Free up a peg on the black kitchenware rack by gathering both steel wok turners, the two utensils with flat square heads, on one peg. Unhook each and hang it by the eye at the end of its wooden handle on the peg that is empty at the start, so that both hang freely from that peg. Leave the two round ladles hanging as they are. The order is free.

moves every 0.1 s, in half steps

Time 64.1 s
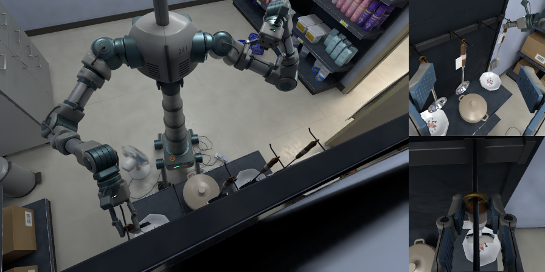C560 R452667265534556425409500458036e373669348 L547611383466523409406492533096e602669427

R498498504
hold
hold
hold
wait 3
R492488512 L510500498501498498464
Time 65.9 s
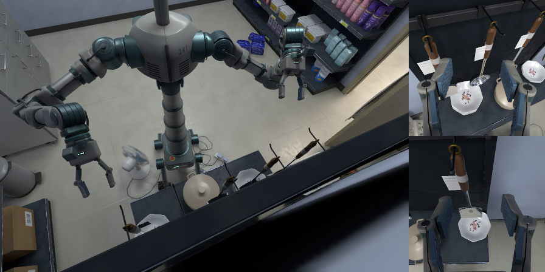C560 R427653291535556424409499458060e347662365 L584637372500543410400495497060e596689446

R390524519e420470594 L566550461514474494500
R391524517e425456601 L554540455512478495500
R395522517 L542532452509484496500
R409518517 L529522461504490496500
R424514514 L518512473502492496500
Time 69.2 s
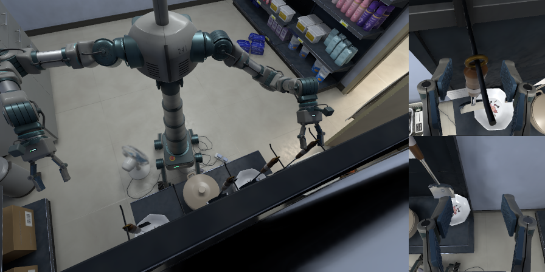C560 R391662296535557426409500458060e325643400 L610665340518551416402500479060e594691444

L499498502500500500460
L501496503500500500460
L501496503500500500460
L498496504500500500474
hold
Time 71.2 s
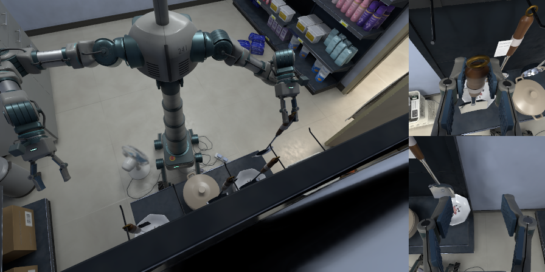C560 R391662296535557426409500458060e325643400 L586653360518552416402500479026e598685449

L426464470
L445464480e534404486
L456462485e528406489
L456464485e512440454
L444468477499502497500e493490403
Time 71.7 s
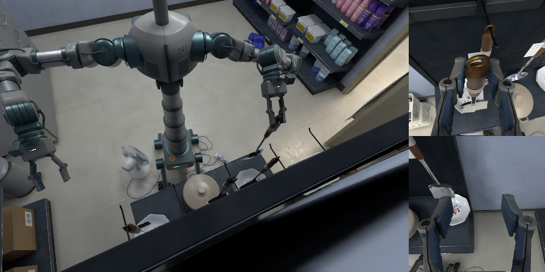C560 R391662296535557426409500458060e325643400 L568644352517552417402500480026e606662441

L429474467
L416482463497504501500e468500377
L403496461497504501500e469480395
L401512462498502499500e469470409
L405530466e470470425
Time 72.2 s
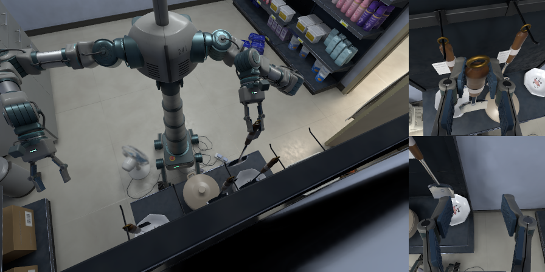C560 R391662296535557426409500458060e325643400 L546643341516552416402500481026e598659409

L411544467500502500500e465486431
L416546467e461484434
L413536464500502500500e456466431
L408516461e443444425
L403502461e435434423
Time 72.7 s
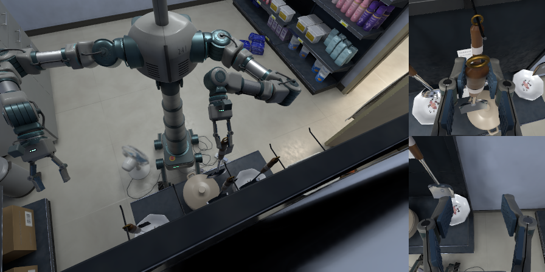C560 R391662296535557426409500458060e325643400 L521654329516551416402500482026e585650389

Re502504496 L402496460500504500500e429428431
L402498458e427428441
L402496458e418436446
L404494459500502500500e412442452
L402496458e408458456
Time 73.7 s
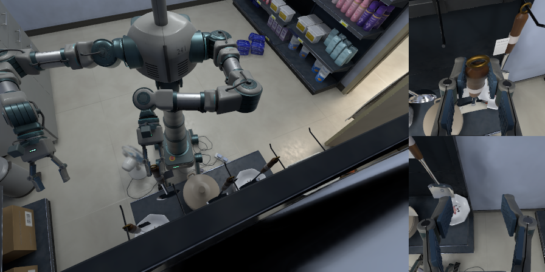C560 R391662296535557426409500458060e325643400 L468654305514552416401501484026e536628364

L402496458499504502500
L415498455
L437504451
L463508453499502502500
L486506462
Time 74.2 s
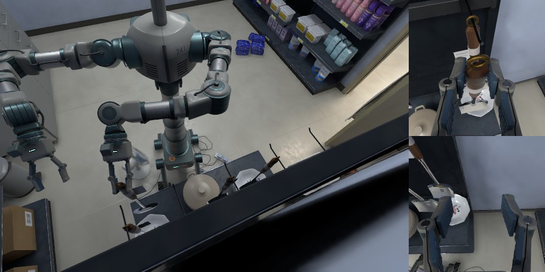C560 R390662296535557426409500458060e325643400 L445656290513552415401501485026e514630362

L498502477
L504500491
hold
hold
hold
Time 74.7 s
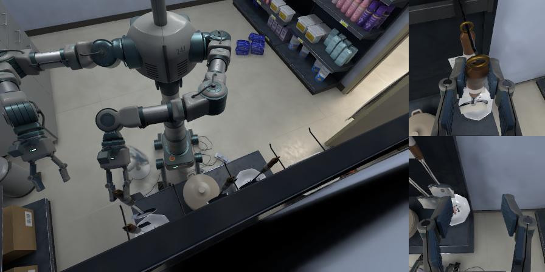C560 R391662296535557426409500458060e325643400 L444657286512552415401500486026e512631362

hold
hold
hold
L504496504
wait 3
L500506496
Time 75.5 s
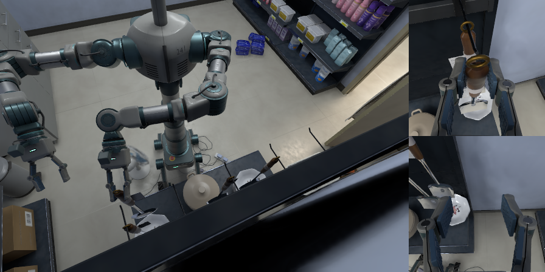C560 R391662296535557426409500458060e325643400 L445657286512552415401500486026e512631362

L500514487
L504516482498502499500
L510514480
L513512482
L514510485
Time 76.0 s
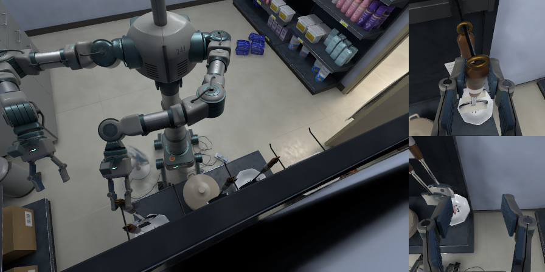C560 R391662296535557426409500458060e325643400 L446662281512551415401500486026e511635362

L515508483
L514506480
L512504481
L512504484
hold
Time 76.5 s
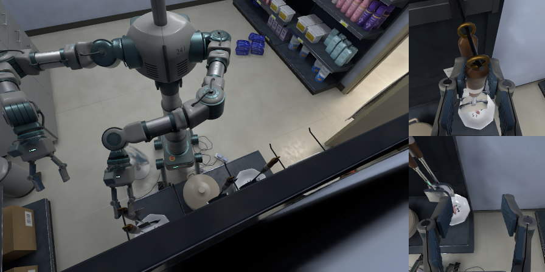C560 R390662296535557426409500458060e325643400 L448665275512551415401500486026e511637362

L507496499
hold
hold
L501494507500500500534
hold
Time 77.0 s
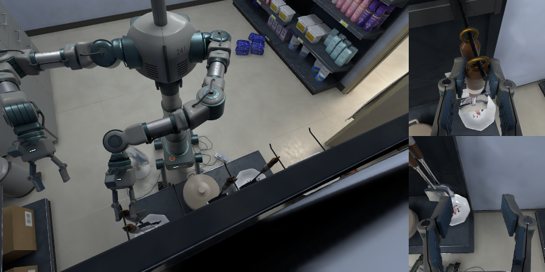C560 R391662296535557426409500458060e325643400 L448665274512552415401500486032e511637362

hold
hold
hold
hold
hold
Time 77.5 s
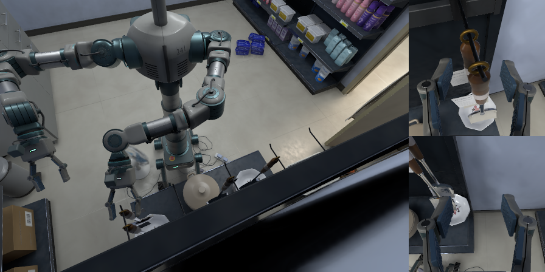C560 R391662296535557426409500458060e325643400 L448665275512552415401500487060e511637362

L500492513
L495486524
L488478538
L480472548
L474464561
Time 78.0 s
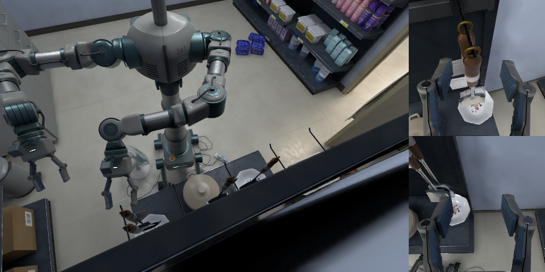C560 R391662296535557426409500458060e325643400 L445661283512551415401500487060e512634362

L470460570
L470458574
L471458573
L474462565499498502500
L478468554e474468512
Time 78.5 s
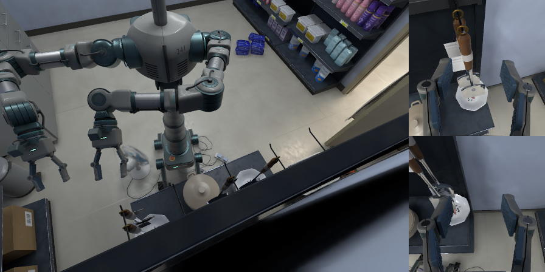C560 R391662296535557426409500458060e325643400 L436651301511551415401500487060e509628363

L485478539e474466512
L492484525e482476509
L497490514e487492505
Le487498503
hold
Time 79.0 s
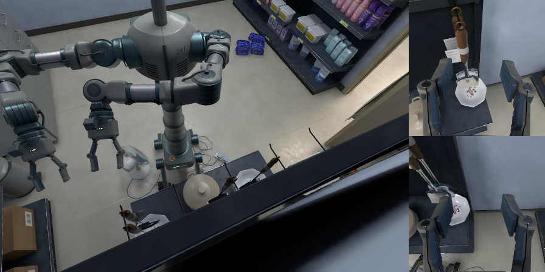C560 R391662296535557426409500458060e325643400 L434648305512551415401500486060e507622365

hold
hold
hold
hold
hold
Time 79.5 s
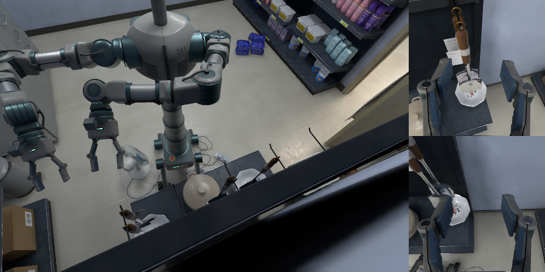C560 R391662296535557426409500458060e325643400 L434648305512551415401500486060e507622365

hold
hold
hold
hold
hold
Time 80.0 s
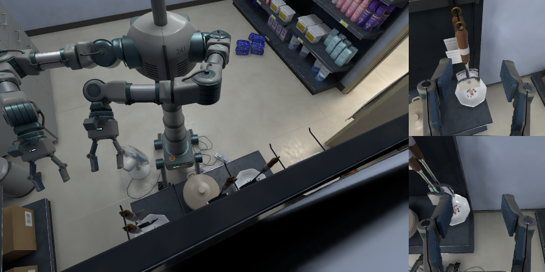C560 R391662296535557426409500458060e325643400 L434648305512551415401500486060e507622365

hold
hold
hold
hold
hold
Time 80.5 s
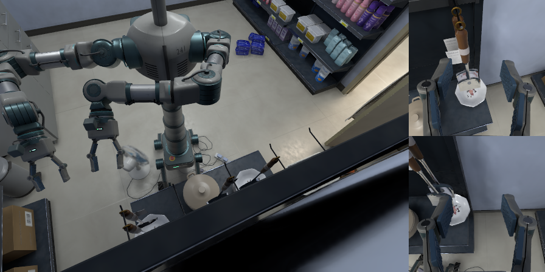C560 R391662296535557426409500458060e325643400 L434648305512551415401500486060e507622365

hold
hold
hold
hold
hold
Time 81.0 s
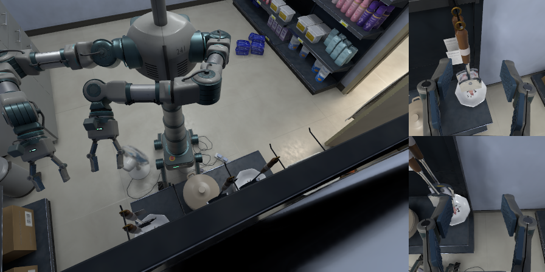C560 R391662296535557426409500458060e325643400 L434648305512551415401500486060e507622365

hold
hold
hold
hold
hold
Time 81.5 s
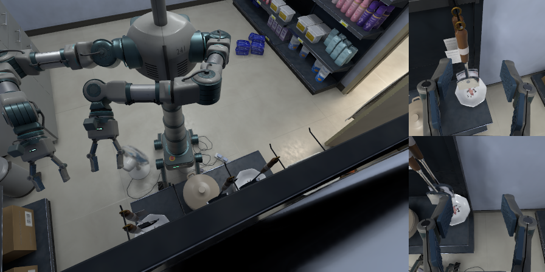C560 R391662296535557426409500458060e325643400 L434648305512551415401500486060e507622365

hold
hold
hold
hold
hold
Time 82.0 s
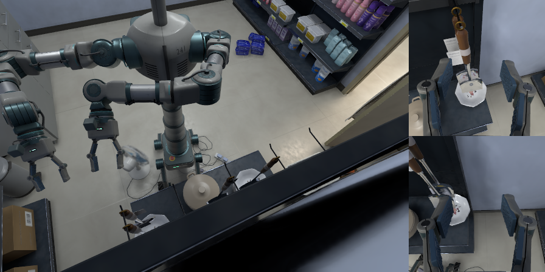C560 R391662296535557426409500458060e325643400 L434648305512551415401500486060e507622365

hold
hold
hold
hold
hold
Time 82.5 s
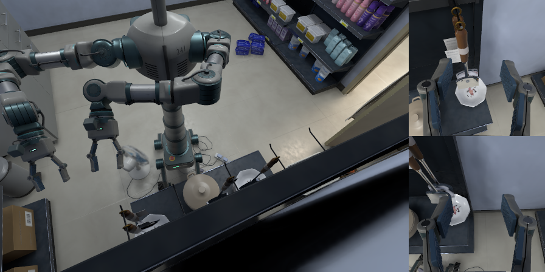C560 R391662296535557426409500458060e325643400 L434648305512551415401500486060e507622365

hold
hold
hold
hold
hold
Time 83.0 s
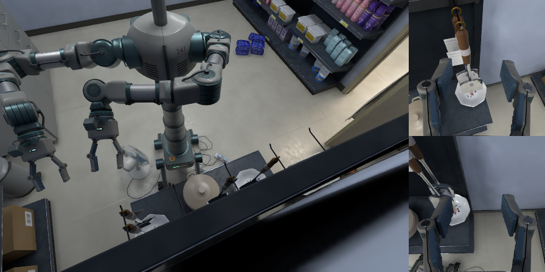C560 R391662296535557426409500458060e325643400 L434648305512551415401500486060e507622365

hold
hold
hold
hold
hold
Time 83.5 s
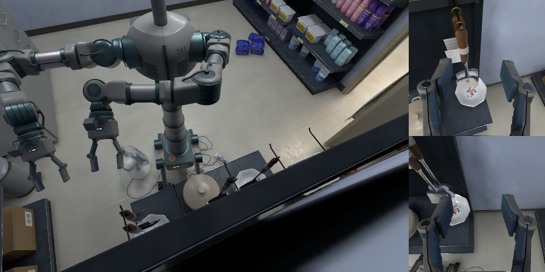C560 R391662296535557426409500458060e325643400 L434648305512551415401500486060e507622365

hold
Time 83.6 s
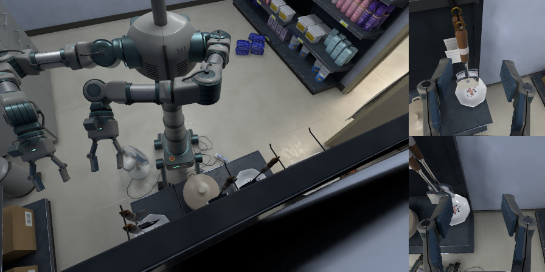C560 R391662296535557426409500458060e325643400 L434648305512551415401500486060e507622365

hold
hold
hold
hold
hold
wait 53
done
